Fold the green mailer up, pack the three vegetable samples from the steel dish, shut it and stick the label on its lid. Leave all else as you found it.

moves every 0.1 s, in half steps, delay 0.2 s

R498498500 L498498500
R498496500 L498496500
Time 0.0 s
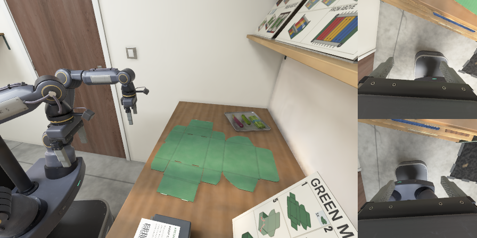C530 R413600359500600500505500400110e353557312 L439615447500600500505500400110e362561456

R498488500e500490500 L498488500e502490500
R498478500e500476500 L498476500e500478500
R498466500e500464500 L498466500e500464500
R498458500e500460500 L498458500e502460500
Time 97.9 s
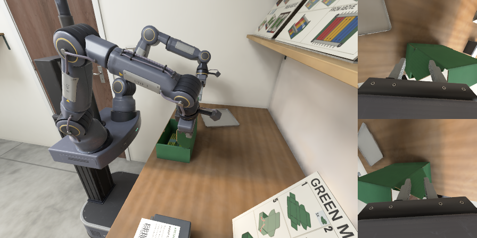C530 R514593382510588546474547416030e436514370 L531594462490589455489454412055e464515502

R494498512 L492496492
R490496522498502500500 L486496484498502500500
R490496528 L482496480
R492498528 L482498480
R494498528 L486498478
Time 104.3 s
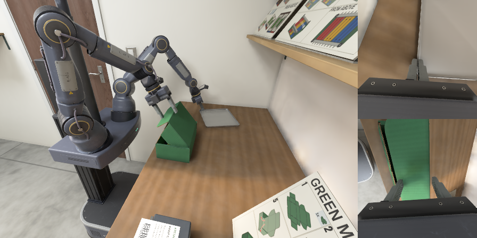C530 R491598423547588490586452481068e415504384 L548641526542591503509500400003e474527514

R510552496500500500500 L566498479
R508552496502500504500 L568498479
R500546498504500512500 L568498479
R492538500504500520500 L568498481
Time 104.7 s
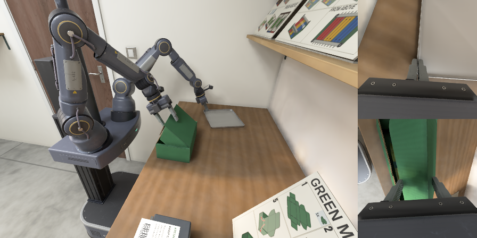C530 R493609422548587489585451481068e422505390 L557641523542591503508500400003e480531510

R488528500506500528500 L568498479
R488520500508500534500 L568498479
R488514500508500538500 L568498479
R488512500508500538500 L568498479
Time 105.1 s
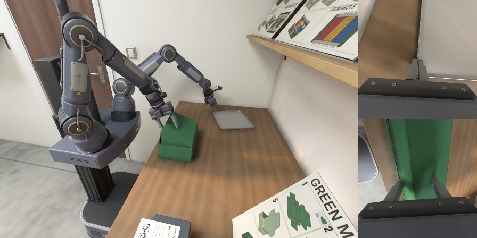C530 R492616423537593492590462480068e428507390 L572641519541591503508500400003e487539506

R490514500508500538500 L568498479
R492516500508500534500 L564498481
R494516500506500522500 L540498489
R496514500504500510500
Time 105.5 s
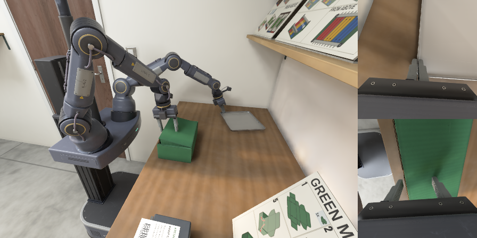C530 R490619423512599497597488478068e437512385 L586641515541591503508500400003e494550502

R496512500502500504500
R500512498500500504500
R522506494500498502500
R546506487500496502500 L500498500
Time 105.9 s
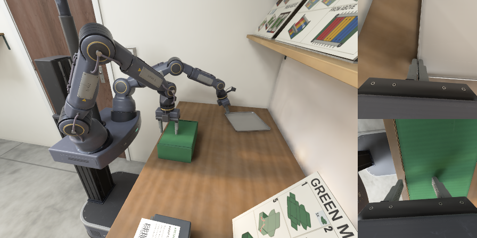C530 R490622423501600500598499478068e442515383 L591641514541591503508500400003e496555501

R558506485500494502500
R560506483500492502500
R560506483500492502500
R560506483500494502500
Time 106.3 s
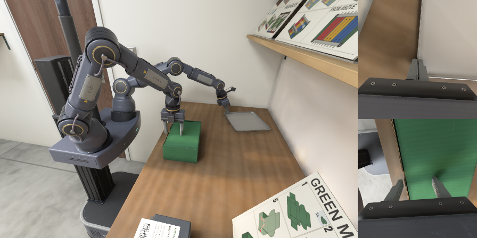C530 R496622422501600500598499480068e446518383 L591641514541591503508500400003e496555501

R560506483500494502500
R560506483500494502500
R560506485502494500500
R560506485502494500500
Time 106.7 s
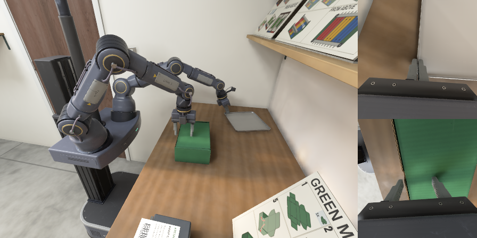C530 R510622418501600499599499486068e453523383 L591641514541591503508500400003e496555501

R558506483500494502500
R554502483500494502500
R534480488500496502500
R516456490
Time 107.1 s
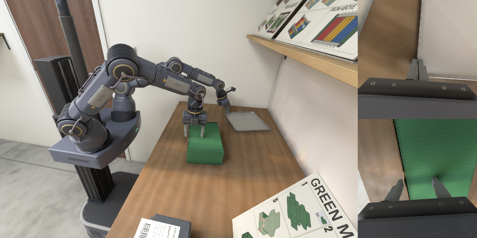C530 R523622416501600500600499490068e459529383 L591641514542591503508500400003e496555501

R516444472
R527450446
R539460424
R545464417
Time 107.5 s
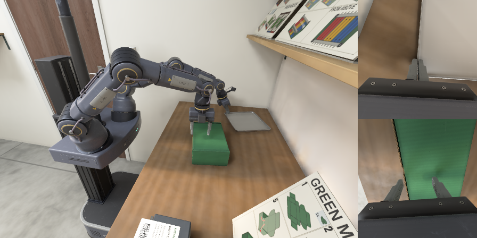C530 R529616412500600500600500492068e460531383 L592641514542591503508500400003e496555501

R547466415
R543466421
R525480450
R508492480
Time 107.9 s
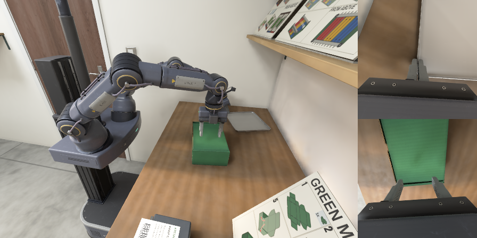C530 R538608396500600500600500492068e463535378 L592641514542591503508500400003e496555501

hold
hold
hold
hold
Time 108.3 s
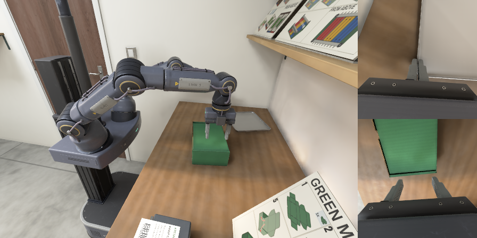C530 R542605389500600500600500492068e465538377 L592641514542591503508500400003e496555501

hold
R498500502
hold
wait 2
R482496466502510484462 L498498500500500500527
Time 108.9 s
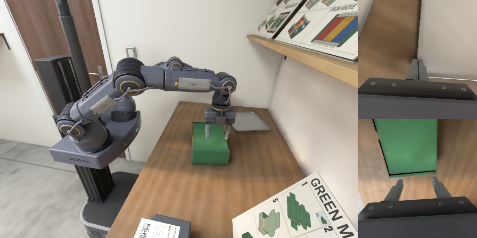C530 R542605390500600500600500492068e465538377 L592641514542591503508500400003e496555501

R467494436504520470500
R457492419504524462500
R459494421504524462500 L496498498
R459492421504524464500
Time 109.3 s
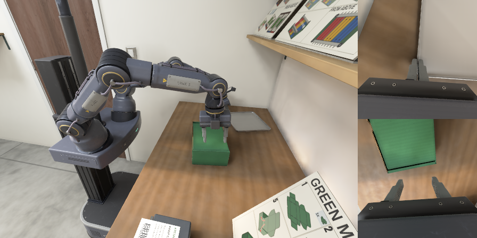C530 R538605381514599501598486483060e456530371 L592641514542591503508500400008e496555501

R459490423504524464500 L498490500
R459490421504524462500 L498454500
R459490419506526462500 L496418496502502500500
R459490421506524464500 L488410482502510502500
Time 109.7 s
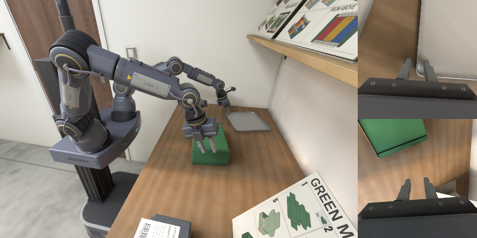C530 R530604365540591498586462465030e437519362 L592640514542591503508500400030e496555501

R459492421504524464500 L478426466504522506500
R457494421504524462500 L461448444508540508500
R453496423502524462500 L447464423512554512500
R443502427498514464500 L441474411512562514500
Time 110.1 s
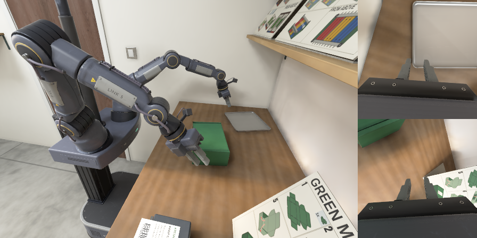C530 R522602348562578492565443450030e421513358 L589623509540592501497502400030e492545500

R435510435490502468500 L441476413512562514500
R425520439482494474500 L441478415512562512500
R419526449476486476500 L439476413512562512500
R413532451474482476500 L439476415512562514500
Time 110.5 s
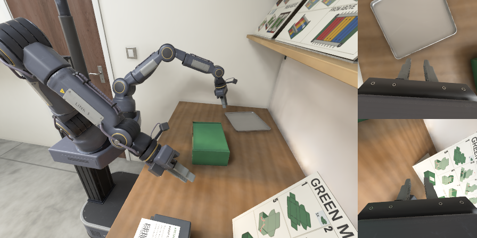C530 R509604333579560484545427448030e411512355 L577617491530595494454509412030e486536498

R411534453476482474500 L439476415514562514500e488482468
R413534455476482476500 L441478417512560514500e488486466
R409536455474482476500 L439476415512562514500
R407534455474482474500 L439476417512562514500
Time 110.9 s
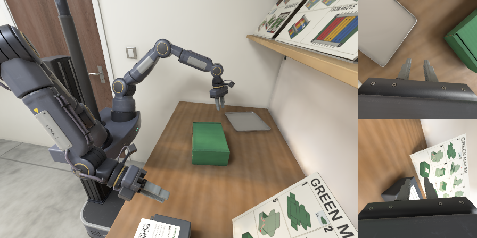C530 R492611322590542485536412468030e407515348 L565613472518598492419510442030e481530493

R409532455474482474500 L439476419512562514500
R409534455474482474500 L439476419512562514500
R413532459476484476500 L443476425512558512500
R446520477486490486500 L465484452508536508500
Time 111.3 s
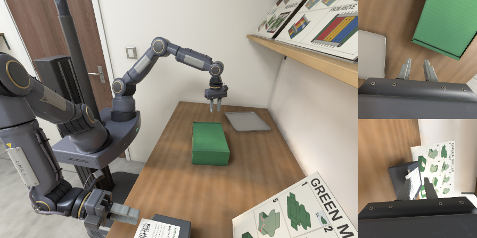C530 R473618313597523491523403490030e406526335 L552608455505600496401504484030e479528486

R482504494
R500496504498500498500
L498500504
hold
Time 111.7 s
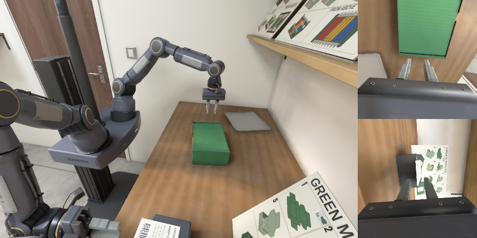C530 R463622308599515496515401499030e404537326 L546605446500600501400500506030e478528481

R502498500
R520500500
R540504501
R546506501
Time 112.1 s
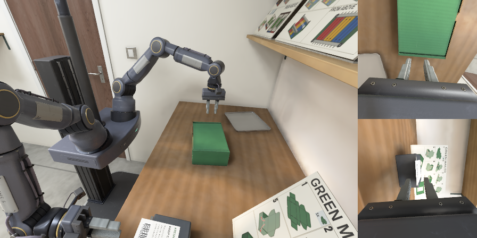C530 R464622308599514495514401500030e404537326 L546605446500600500400500506030e478528481

R542504499
R538502500
R534502500
R520502502
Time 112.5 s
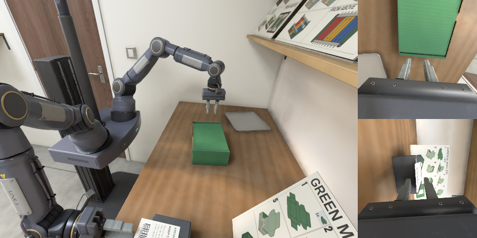C530 R473623307599514496514401500030e407538325 L546605446500600500400500506030e478528481

hold
R498498502500500500500
R498496502
R498496502500500500470 L500500502500500500470
hold
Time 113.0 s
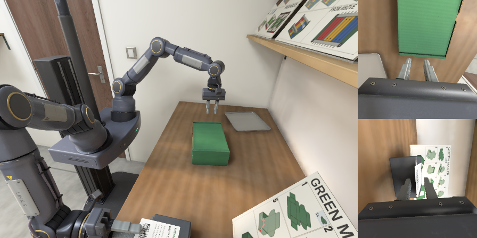C530 R477624307599514496514401499030e409539325 L546605446500600500400500506030e478528481

hold
hold
hold
hold
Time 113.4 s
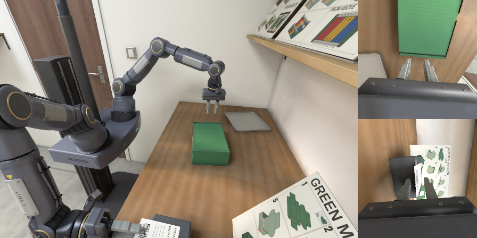C530 R477624307599514496514401499030e409539325 L546606446500600500400500506030e479528481

L498498502
L498498502
hold
hold
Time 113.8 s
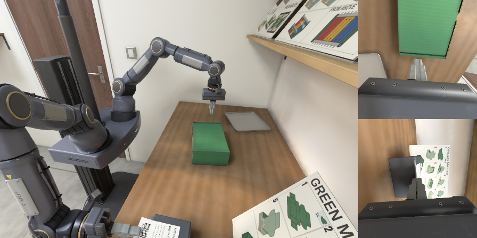C530 R477623307599514496514401499000e409539325 L546606446500600500400500506000e479528481

hold
hold
R500500502
R500486502
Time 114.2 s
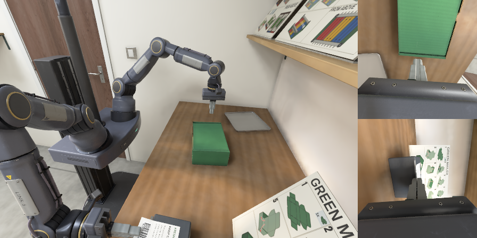C530 R477623307599513496513401499000e409539325 L546605446500600500400500506000e478528481

R500472502
R498460502
R494458504
R486448504
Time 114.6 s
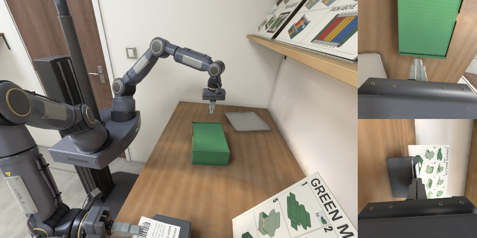C530 R477621307599514496514401499000e409537326 L546606446500600500400500506000e478528481

R480442504
R486442510500502498500
R502450518500504496500
R538464536504510492500
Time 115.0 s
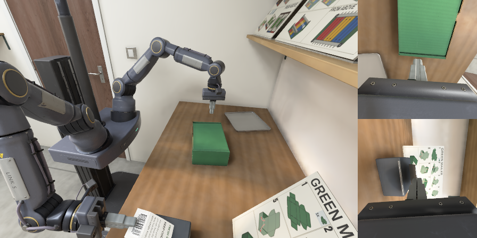C530 R475611308599514496514401499000e406528333 L546605446500600500400500506000e478528481

R571478551506518486500
R589488561506522484500
R589492563506522484500
R587492563506522484500
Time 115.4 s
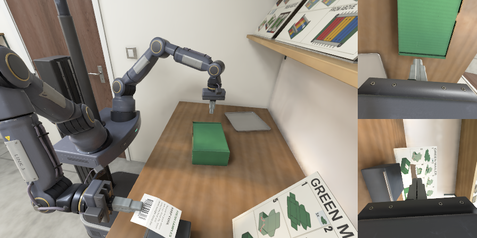C530 R482603314599509488508400496000e406524337 L546605446500600500400500506000e478528481

R589490565508524484500
R581490563508522486500
R575492567506520486500
R565496577
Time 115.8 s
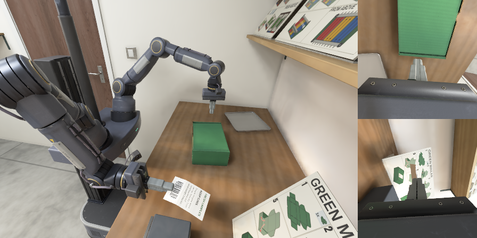C530 R501602327596498473496401491000e419529335 L546606446500600500400500506000e478528481

R553498587
R539498600498492504500
R529502610496482510500e538504524
R521504616494478512500e534502526
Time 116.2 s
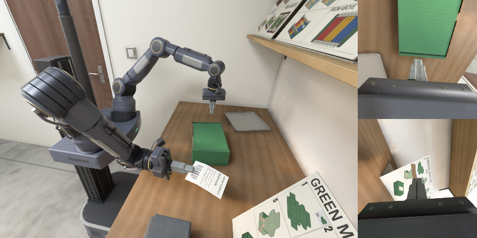C530 R516601343593493464489401489000e435536338 L546606446500600500400500506000e478528481

R517506616496478512500e534500530
R518506620496478512500e538500536
R517506618494478512500e538500538
R517506618494478512500e537500542
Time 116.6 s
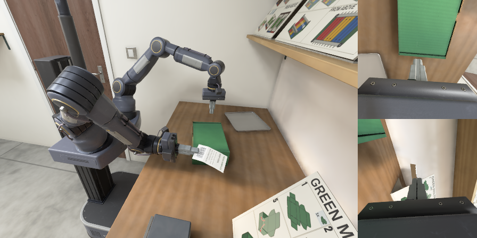C530 R521602367597500477498400491000e443536344 L546606446500600500400500506000e478528481

R516506620494476512500e535500544
R515504616496478510500e533500544
R515506616496478512500e533500546
R515506618494478512500e531500550
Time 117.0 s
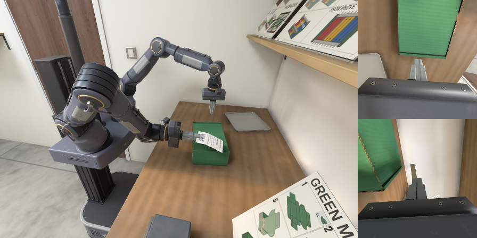C530 R525604392599508493508400496000e451536352 L546606446500600500400500506000e478528481

R513504608494480510500e529500548
R507502572498486506500
R500500524
hold
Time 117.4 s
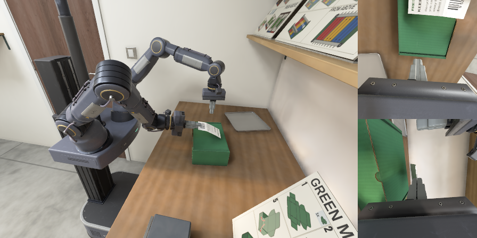C530 R528605416598516508516401501000e458536363 L546606446500600500400500506000e478528481

hold
hold
hold
L498498502
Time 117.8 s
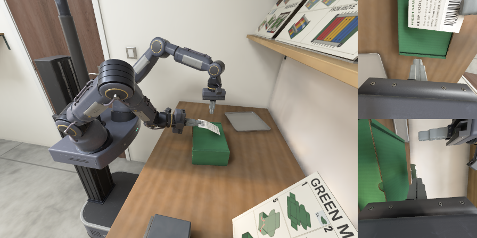C530 R529605419598517510517401501000e459536364 L546606446500600500400500506000e478528481

L498500504
hold
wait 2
R504514502500500496500 L504504462
R508530504500500494500 L511512424500502500500
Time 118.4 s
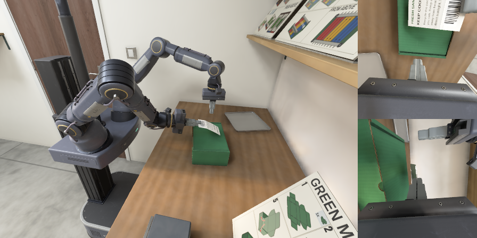C530 R529605419598517510517401501000e458536364 L546606447500600500400500506000e478528481

R508540500500500492500 L513522404
R504538502500500492500 L511526408
R498536502500500492500 L503532410
R494530502502500494500 L497540420
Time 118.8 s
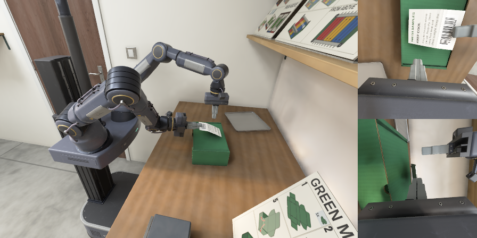C530 R530611419599513510513401501000e463542365 L549608434499600500400499507000e482534473

R494520500502500496500e514528498 L493542450
Re506516496 L496540482
L498530500
L498522504
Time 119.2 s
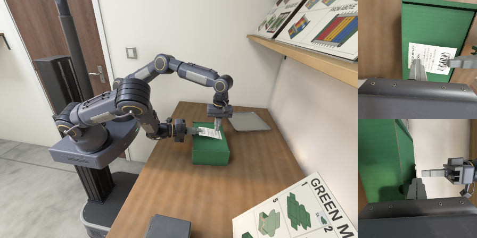C530 R530617419599509510509400500000e468550366 L549616418499600501400499507000e485545461

L498516502
L498514502
L500512502
hold
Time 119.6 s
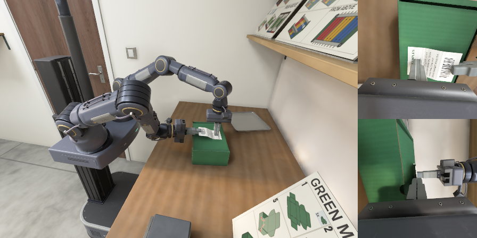C530 R530617419599509510509400501000e468550366 L549622418500600500400500507000e485546461

hold
R496498502498500500514
hold
hold
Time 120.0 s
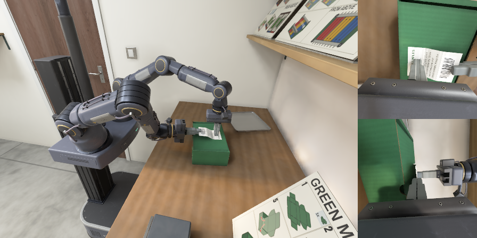C530 R530617419599509510509400500000e468550365 L549622418500600500400500507000e486547461

hold
hold
hold
hold
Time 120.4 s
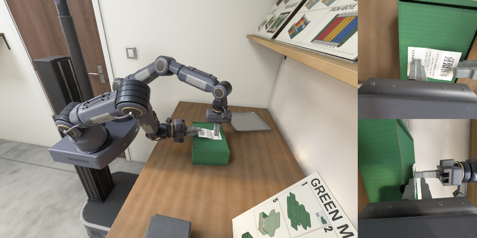C530 R530617419599509510509400501014e468550366 L549622418500600500400500507000e486547461

hold
R488496500
R464494496
R444492495 L494502502
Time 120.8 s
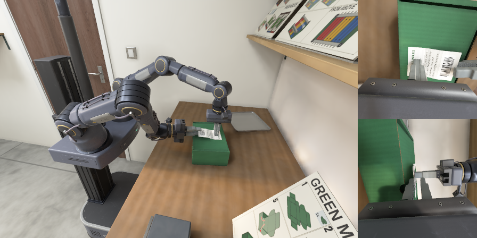C530 R530617419599509510509400501014e468550366 L549622418500600500400500507000e486547461

R440492495e496498494 L486488502
R440490495e498502494 L466482504
R440490495e500502496 L446486505
R452486497500502502500e496492498 L448498505
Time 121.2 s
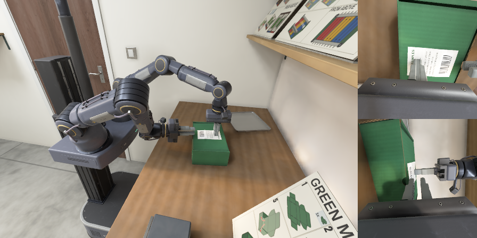C530 R520616418599509510509400501014e467549365 L548621418500600500400500507000e485545462

R474484500500502506500 L472510504
R494480502498500510500 L494516502
R500478502498500512500 L498518502
R498476500498500512500 L498512500
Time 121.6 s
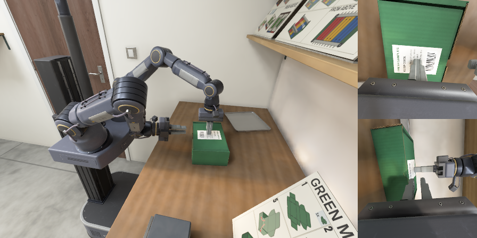C530 R511613417599511510511401501014e466547364 L540621419500600500400500507000e481537464

R496478500498500512500 L498512502
R496478500500500512500 L492502502500500500500
R498478502500500512500 L486488502
R498476502498500512500 L468480502
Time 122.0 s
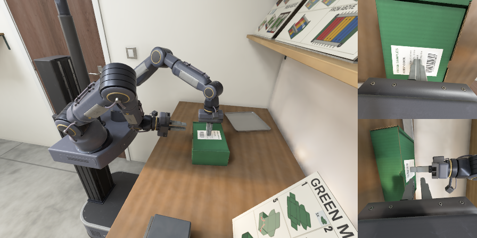C530 R511609417598520509519402502014e459537363 L540622419500600500400500507000e481537464

R496474502498500512500 L446484505
R494476500498500512500 L446500507
R496476500498500512500 L470512504
R498478500498500512500 L492518502
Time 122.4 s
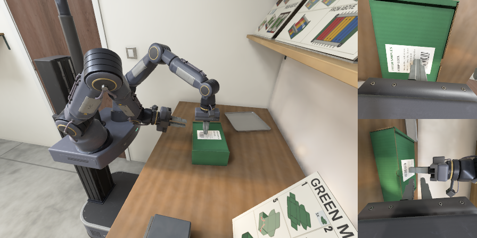C530 R511604417596528509528404503014e450528362 L534620419500600500400500507000e477532466

R496478502500500512500 L500518500
R496478502500500512500 L498512500
R496476500498500512500 L498512502
R498482502498498508500e464484496
